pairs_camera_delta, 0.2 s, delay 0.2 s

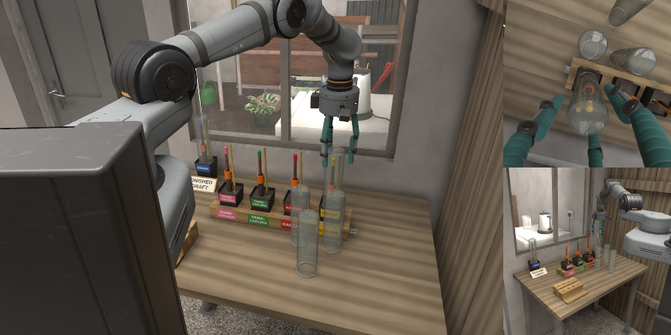R 234 -29 1002, 5 87 48, -76 35 -55, 70. Base. Camera 723, -5 -87 -48

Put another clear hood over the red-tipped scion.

position x=-5 y=-41 z=-41 rotation rx=+0.1 ry=-1.1 rz=-0.7 grip=+5 | base forward=+0 left=+0 turn_left=+0.0
